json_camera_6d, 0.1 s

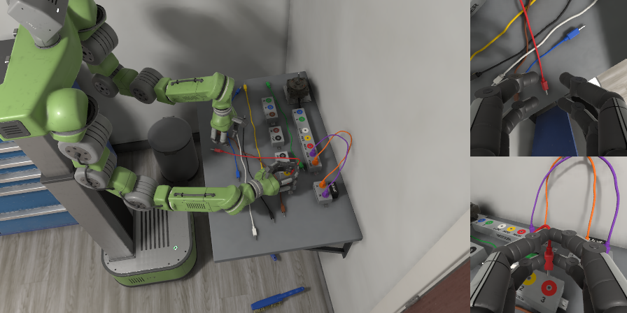R 197 45 1340, 82 -36 44, 56 66 -50, 0, tips 18 -4 147, 18 6 147, -18 11 146, -18 -11 145. L -32 -67 1396, 5 56 82, -50 73 -47, 25, tips 18 20 147, 18 -20 147, -18 -20 147, -18 20 147. Base. Camera 1246, -6 -56 -82
{"right": {"position": [0.197, 0.045, 1.340], "rotation": [0.109, -0.656, -0.747, 0.559, 0.662, -0.500], "gripper": 0.000, "thumb": [0.018, -0.004, 0.147], "index": [0.018, 0.006, 0.147], "middle": [-0.018, 0.011, 0.146], "ring": [-0.018, -0.011, 0.145]}, "left": {"position": [-0.032, -0.067, 1.396], "rotation": [0.866, 0.385, -0.319, -0.497, 0.731, -0.467], "gripper": 0.025, "thumb": [0.018, 0.020, 0.147], "index": [0.018, -0.020, 0.147], "middle": [-0.018, -0.020, 0.147], "ring": [-0.018, 0.020, 0.147]}, "base": [0.000, 0.000, 0.000]}

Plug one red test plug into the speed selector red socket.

{"right": {"position": [0.198, 0.046, 1.340], "rotation": [0.110, -0.655, -0.747, 0.559, 0.663, -0.499], "gripper": 0.000, "thumb": [0.018, 0.020, 0.132], "index": [0.018, -0.029, 0.123], "middle": [-0.018, -0.021, 0.127], "ring": [-0.018, 0.020, 0.127]}, "left": {"position": [-0.031, -0.067, 1.396], "rotation": [0.866, 0.385, -0.319, -0.497, 0.731, -0.467], "gripper": 0.025, "thumb": [0.018, 0.020, 0.147], "index": [0.018, -0.020, 0.147], "middle": [-0.018, -0.020, 0.147], "ring": [-0.018, 0.020, 0.147]}, "base": [0.000, 0.000, 0.000]}
